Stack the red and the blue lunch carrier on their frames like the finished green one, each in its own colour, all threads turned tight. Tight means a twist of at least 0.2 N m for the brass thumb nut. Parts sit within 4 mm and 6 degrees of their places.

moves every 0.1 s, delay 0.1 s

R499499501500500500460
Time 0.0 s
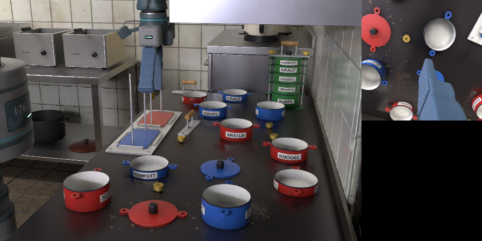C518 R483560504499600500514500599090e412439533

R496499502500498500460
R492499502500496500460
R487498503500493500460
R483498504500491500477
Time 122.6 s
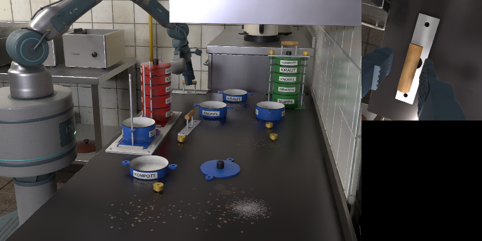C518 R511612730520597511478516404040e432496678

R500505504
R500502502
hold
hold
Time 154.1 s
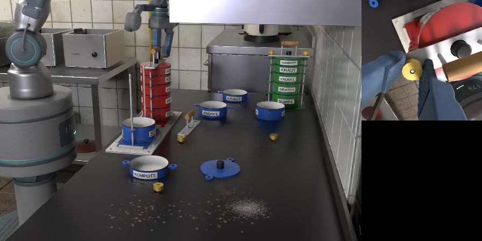C518 R478566643494600496420493441024e399457634

R498499506500562500500
R499498506501562500500
R501498506501562500500
R503498506501562500500
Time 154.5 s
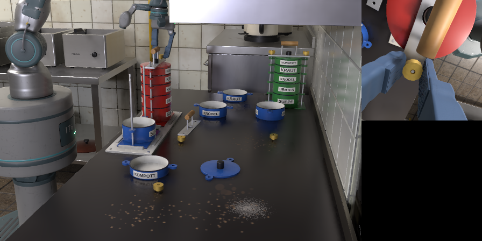C518 R477566645493600501403493523023e398457634

R503498505501559500510
R502498504501538500500
R499498502501511500500
R496499499500477500500
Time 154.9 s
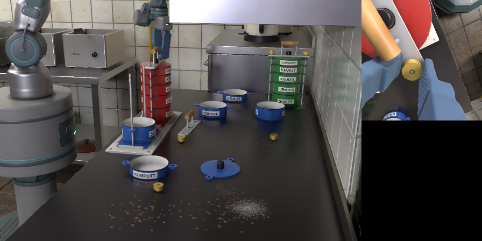C518 R479566647496600505446494584033e398457634

R494499495500452500500
R494499493500440500500
R496499492500438500500
R497499492500437500500
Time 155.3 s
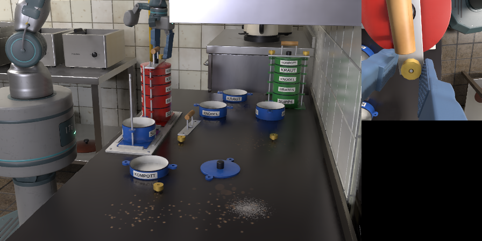C518 R477566646494600503411493545033e398457634

R499499492500437500500
R502499492500437500500
R504499494499442500485
R503499496499463500500
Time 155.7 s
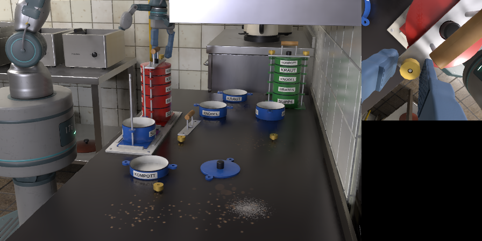C518 R477566643493600497409493459033e398457634

R501499499500485500500
hold
hold
hold
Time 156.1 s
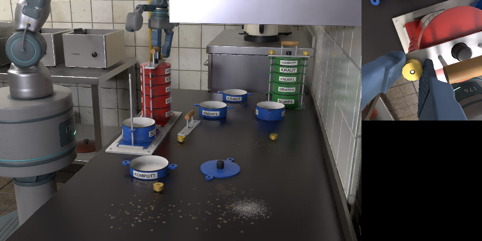C518 R478566642494600495428492431024e399457634

R498498500500504500500
R497498502500525500490
R496498504500548500500
R496498506500560500500
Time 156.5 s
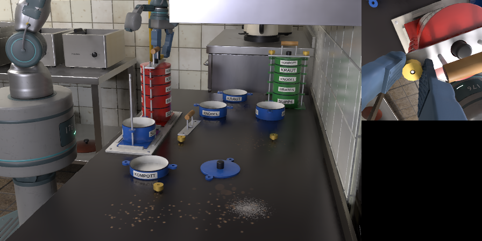C518 R478566643494600496420492441023e399457634

R498498506500562500500
R499498507500562500500
R501498507500562500500
R503498506500562500500
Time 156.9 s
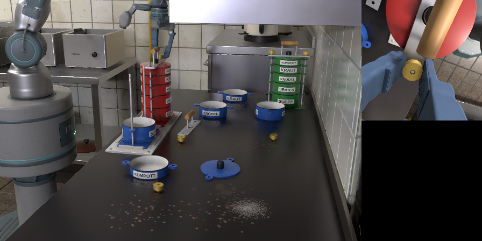C518 R477566645493600501403493523023e399457634

R504498505501558500510
R502498504501538500500
R499498502501511500500
R496498499500477500500
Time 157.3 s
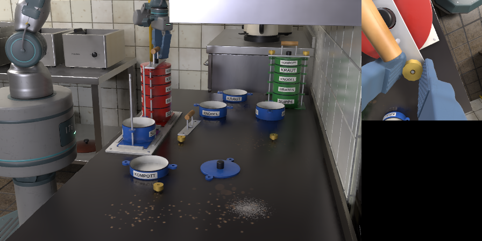C518 R479566647496600505446493584023e398457634

R494499495500452500500
R494499493500440500500
R495499492500438500500
R497499492500437500500
